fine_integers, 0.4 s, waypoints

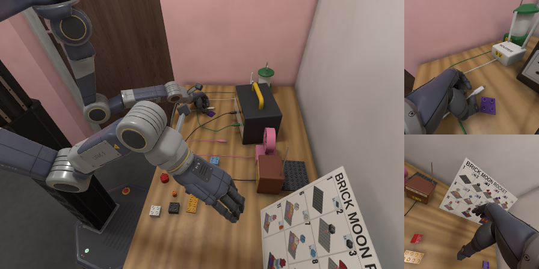R 600 -56 236, 0 0 -100, 100 0 0, 96, tips 15 -12 123, 21 106 124, 4 106 125, -13 107 122, -28 104 102. L 382 506 -3, 49 6 -87, 12 -99 0, 8, tips 18 -31 106, 18 -64 108, 6 -44 74, -10 -40 66, -21 -39 59. Base. Camera 689 -281 693, -28 64 -72, 94 34 -7
60021,-5636,23637,22214,22209,-49,9600,1495,-1202,12307,2112,10563,12425,395,10632,12533,-1254,10667,12163,-2813,10436,10223,38189,50566,-328,-30037,-1790,-7971,799,1757,-3075,10624,1768,-6362,10769,649,-4387,7374,-1003,-4029,6598,-2109,-3920,5918,0,0,0

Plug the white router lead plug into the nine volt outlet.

60044,-5597,23627,22217,22211,-48,9600,1492,-1200,12307,2112,10562,12425,393,10631,12533,-1256,10666,12164,-2813,10435,10224,38498,50695,-320,-30043,-1777,-7980,0,1750,-3498,10624,1909,-5489,10776,646,-4392,7389,-1007,-4031,6600,-2168,-3893,5940,4,1,-1
